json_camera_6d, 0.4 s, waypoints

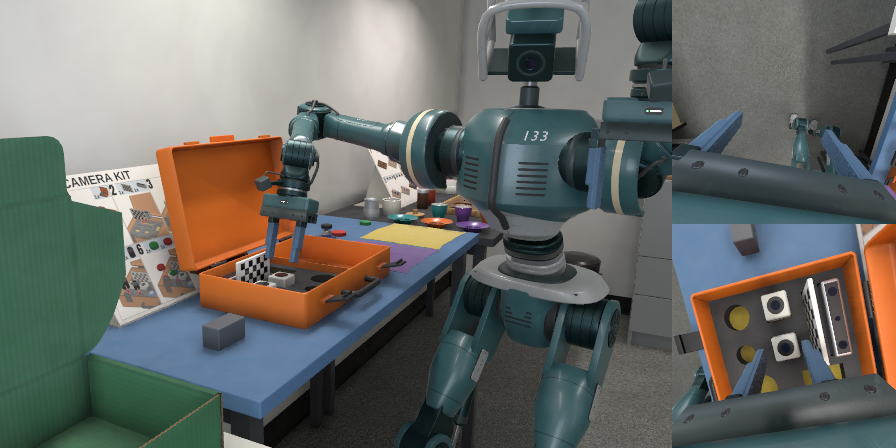R -111 63 1203, -16 99 -5, -88 -12 46, 49. L 360 -22 677, -1 98 21, -74 -15 66, 110. Base. Camera 417, 1 -98 -21
{"right": {"position": [-0.111, 0.063, 1.203], "rotation": [-0.443, -0.116, -0.889, -0.882, -0.117, 0.456], "gripper": 0.049}, "left": {"position": [0.360, -0.022, 0.677], "rotation": [-0.675, 0.148, -0.723, -0.738, -0.151, 0.658], "gripper": 0.110}, "base": [0.000, 0.000, 0.000]}

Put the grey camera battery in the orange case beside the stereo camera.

{"right": {"position": [-0.118, 0.044, 1.175], "rotation": [-0.439, -0.176, -0.881, -0.878, -0.124, 0.463], "gripper": 0.062}, "left": {"position": [0.360, -0.022, 0.677], "rotation": [-0.675, 0.148, -0.723, -0.738, -0.151, 0.658], "gripper": 0.110}, "base": [0.000, 0.000, 0.000]}
